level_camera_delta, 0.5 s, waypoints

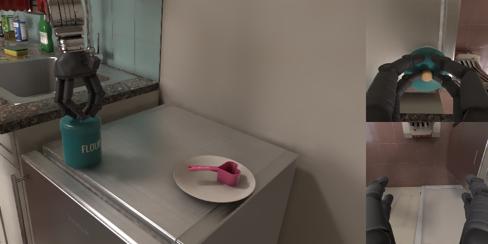R -418 124 322, 0 100 0, 65 0 76, 126, tips 18 -74 147, 18 74 147, -18 74 147, -18 -74 147. L -222 318 720, 15 98 -13, -65 0 -76, 9, tips 19 14 145, 18 -11 145, -18 -17 145, -18 17 145. Camera 457, 3 41 91, 100 -7 0

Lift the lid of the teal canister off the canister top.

R501500500 L499482500499500499538t500518502i500480502m500481502r500518502
